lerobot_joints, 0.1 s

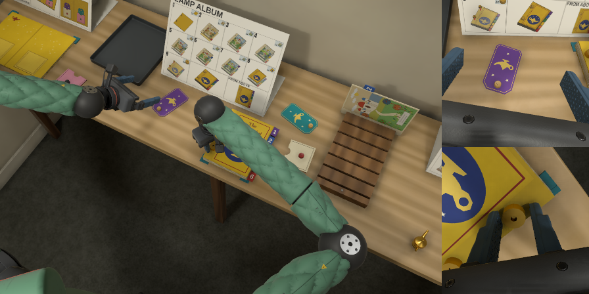R joints 88 29 -82 105 -90 97 -165, 729 2 41, 0 0 -100, -87 49 0, 33. L joints -28 132 28 130 49 -36 -91, 737 249 180, 80 -19 -57, -23 -97 0, 110. Torso joints 452. Base. Camera 229 -347 1193, 39 25 -89, 49 -87 -3
{"right_j1.pos": 87.9, "right_j2.pos": 28.8, "right_j3.pos": -81.6, "right_j4.pos": 104.6, "right_j5.pos": -90.3, "right_j6.pos": 97.3, "right_j7.pos": -165.2, "right_grip.pos": 30, "left_j1.pos": -27.5, "left_j2.pos": 131.5, "left_j3.pos": 28.4, "left_j4.pos": 130.5, "left_j5.pos": 48.7, "left_j6.pos": -36.0, "left_j7.pos": -91.3, "left_grip.pos": 100, "t1.pos": 451.9, "forward.pos": 0.0, "left.pos": 0.0, "turn_left.pos": 0.0}

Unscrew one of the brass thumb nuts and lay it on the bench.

{"right_j1.pos": 87.2, "right_j2.pos": 28.8, "right_j3.pos": -81.9, "right_j4.pos": 104.6, "right_j5.pos": -91.0, "right_j6.pos": 96.9, "right_j7.pos": -154.2, "right_grip.pos": 35, "left_j1.pos": -29.0, "left_j2.pos": 131.1, "left_j3.pos": 28.8, "left_j4.pos": 130.7, "left_j5.pos": 46.8, "left_j6.pos": -36.6, "left_j7.pos": -90.3, "left_grip.pos": 100, "t1.pos": 462.6, "forward.pos": 0.0, "left.pos": 0.0, "turn_left.pos": 0.0}
